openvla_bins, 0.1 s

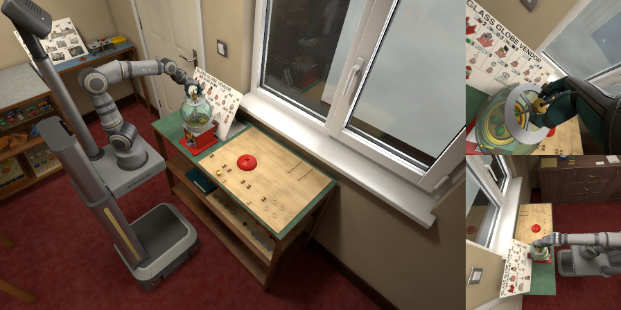R -199 -305 1348, -1 68 73, 89 -32 32, 33, tips 13 17 104, 20 62 105, 6 62 105. Base. Camera 1920, 0 -68 -74

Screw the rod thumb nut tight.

128 128 128 129 100 98 104 128 128 128 128 128 128 128 128 128 128 128 128
